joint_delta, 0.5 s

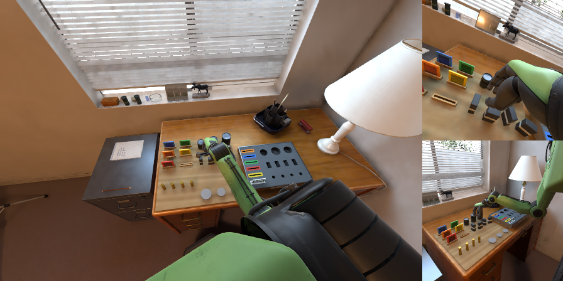R joints 2 9 101 -59 32, 531 -220 135, 20 16 -97, 90 -42 11, 17, tips 15 31 124, 24 63 126, 6 63 126, -10 40 66. Torso joints 824. Base. Head -28 52. Camera 116 -35 812, 54 -29 -79, -47 -88 0

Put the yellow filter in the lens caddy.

R682412260520447501t500500500i500500500m500500500r500501500 B500500500 E501500
